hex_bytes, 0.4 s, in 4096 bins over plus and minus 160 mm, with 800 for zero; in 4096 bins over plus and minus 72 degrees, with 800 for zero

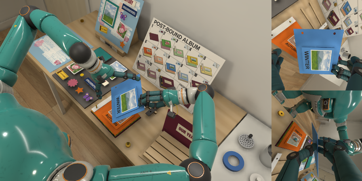R 31 749 526, -92 39 10, -39 -92 -8, 0, tips 0 -6 144, 12 6 146, -12 6 146. L -64 749 598, 53 85 2, 85 -53 3, 126, tips 0 94 133, 12 -93 134, -12 -93 134. Base. Camera 963, 0 79 62, 100 -1 0

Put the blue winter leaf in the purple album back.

7FA7FE8117D17E2827FFF8008008008008008008008008007FA807916800800800000800800800800800800800800800800800800
